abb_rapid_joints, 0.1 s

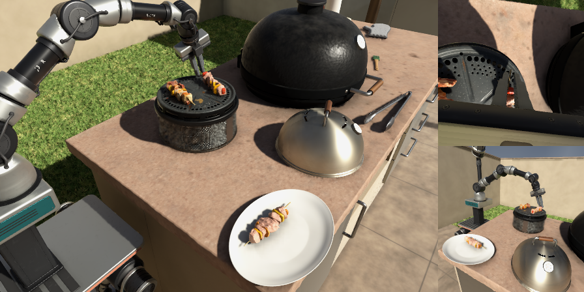R joints -6 53 -18 53 29 56 -91, 778 21 206, 39 15 -91, 90 -26 34, 13. Torso joints 280. Camera -66 -810 743, 60 52 -61, 65 -76 -1
MoveAbsJ [-6.0,52.5,-17.5,52.9,28.9,55.5,-91.2], vmax, fine, tool0;
g_MoveTo 13.1;
Set_torso [279.7];

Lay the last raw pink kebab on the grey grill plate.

MoveAbsJ [-5.6,46.6,-18.0,57.8,28.1,56.7,-91.6], vmax, fine, tool0;
